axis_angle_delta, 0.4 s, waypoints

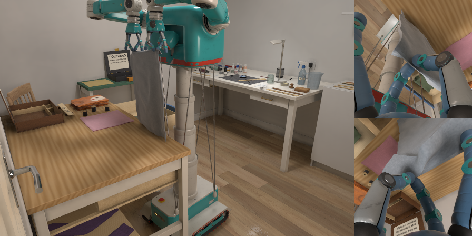R 293 -70 1240, 8 -1 -100, 100 -1 8, 0, tips 0 -6 122, 76 0 121, 0 4 122, -76 0 122. L 313 141 1254, 7 -1 -100, 100 -2 7, 0, tips 0 8 120, 75 0 122, 0 -6 118, -76 0 122. Base. Camera 1066 1123 1383, -62 -70 -35, -74 67 -2

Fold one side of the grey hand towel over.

right position: 3.8 -0.5 -1.9; rotation: -0.07 -1.00 0.00 1.7; thumb: 0.0 2.3 -1.8; index: 0.0 0.0 0.0; middle: 0.0 -3.0 -2.7; ring: 0.0 0.0 0.0
left position: 3.8 -0.5 -1.8; rotation: -0.25 -0.97 -0.01 2.2; gripper: 0.0; thumb: 0.0 -1.7 -1.2; index: 0.1 0.0 0.0; middle: 0.0 2.3 -1.9; ring: 0.0 0.0 0.0
base: 0.0 0.0 0.0
